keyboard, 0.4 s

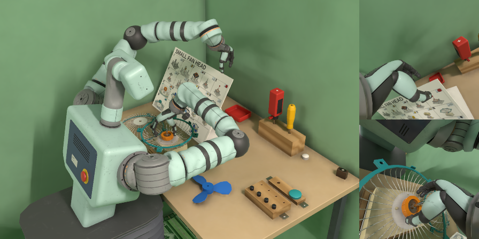R -102 905 1323, 0 100 1, -99 0 13, 58, tips 10 3 104, 20 73 105, 5 74 105. L 147 694 1451, 0 100 0, -61 0 -79, 28, tips 13 -11 104, 12 -68 105, 5 -37 62. Base. Camera 1006, -3 54 84, 100 5 0

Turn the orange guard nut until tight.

R> s1 x15 thumb 2 1 0 L> a1
